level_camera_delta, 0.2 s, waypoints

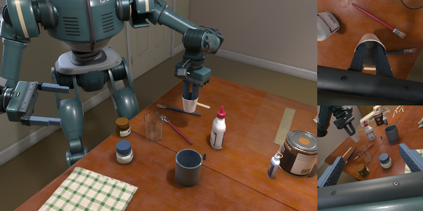R -268 416 603, 98 18 9, 5 22 -97, 110. L 110 497 767, 0 100 0, -75 0 67, 22. Camera 633, 0 57 82, 100 0 0

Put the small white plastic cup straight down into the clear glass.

R500500500 L463472486500511500501
